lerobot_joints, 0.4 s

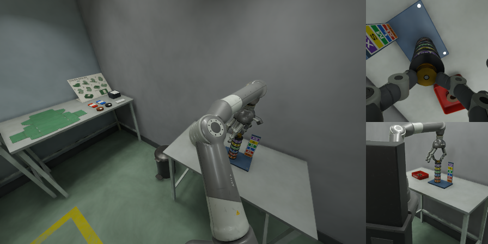R joints -24 54 -81 73 15 116 159, 655 -162 1029, -1 3 -100, -43 90 3, 24, tips 0 -26 175, 30 95 176, 0 22 177, -30 95 177. Torso joints 657. Base. Camera 28 160 1543, 82 4 -57, 4 -100 0
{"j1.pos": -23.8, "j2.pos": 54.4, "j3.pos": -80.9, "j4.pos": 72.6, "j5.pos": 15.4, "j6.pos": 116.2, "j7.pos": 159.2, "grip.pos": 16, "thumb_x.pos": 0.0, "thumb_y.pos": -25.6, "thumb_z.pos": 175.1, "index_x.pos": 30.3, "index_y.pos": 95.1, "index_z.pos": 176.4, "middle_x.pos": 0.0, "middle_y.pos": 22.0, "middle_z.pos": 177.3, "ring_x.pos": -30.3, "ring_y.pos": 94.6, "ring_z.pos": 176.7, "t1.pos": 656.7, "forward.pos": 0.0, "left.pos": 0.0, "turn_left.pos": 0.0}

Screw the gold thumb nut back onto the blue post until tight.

{"j1.pos": -24.5, "j2.pos": 56.9, "j3.pos": -84.8, "j4.pos": 73.4, "j5.pos": 17.3, "j6.pos": 118.9, "j7.pos": 160.7, "grip.pos": 6, "thumb_x.pos": 0.0, "thumb_y.pos": -11.6, "thumb_z.pos": 170.1, "index_x.pos": 30.3, "index_y.pos": 94.7, "index_z.pos": 176.6, "middle_x.pos": 0.0, "middle_y.pos": 0.3, "middle_z.pos": 169.1, "ring_x.pos": -30.3, "ring_y.pos": 94.5, "ring_z.pos": 176.7, "t1.pos": 657.4, "forward.pos": -0.2, "left.pos": 0.0, "turn_left.pos": 0.0}
